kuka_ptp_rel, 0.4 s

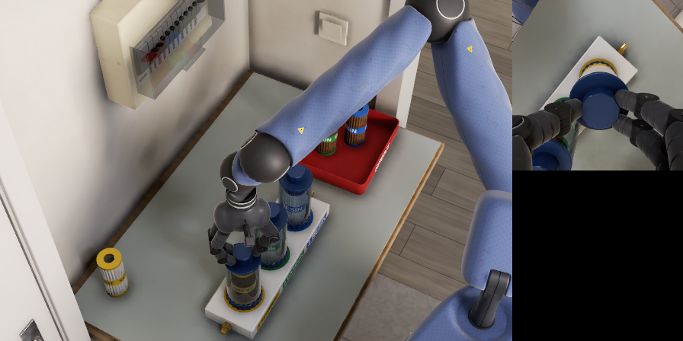R joints 131 5 -97 114 -68 35 139, 511 182 1081, 1 0 -100, 43 90 0, 33, tips 0 -27 176, 15 28 178, -15 28 178. Torso joints 560. Camera -287 648 2472, 54 -34 -77, -55 -84 -1

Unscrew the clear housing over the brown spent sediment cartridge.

PTP_REL {A1 1.68, A2 -0.21, A3 -1.73, A4 0.08, A5 2.30, A6 0.49, A7 -19.17}
GRIP(18.0)
SET_thumb({thumb_x 0.0, thumb_y 5.0, thumb_z -2.2})
SET_index({index_x 0.0, index_y -4.6, index_z -1.5})
SET_middle({middle_x 0.0, middle_y -4.0, middle_z -0.9})
